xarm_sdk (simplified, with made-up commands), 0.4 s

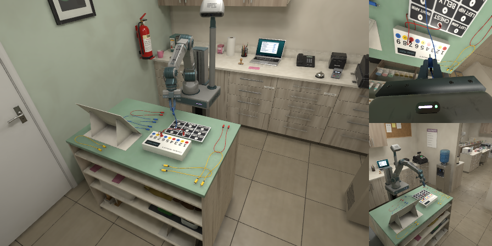R 638 170 267, 27 13 -95, -43 90 0, 11. Base. Camera 1626 830 996, -70 -41 -58, -47 88 -6
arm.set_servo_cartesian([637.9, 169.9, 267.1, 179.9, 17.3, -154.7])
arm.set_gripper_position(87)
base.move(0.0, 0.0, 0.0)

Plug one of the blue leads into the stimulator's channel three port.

arm.set_servo_cartesian([671.2, 207.2, 206.7, 180.3, 29.3, -178.8])
arm.set_gripper_position(0)
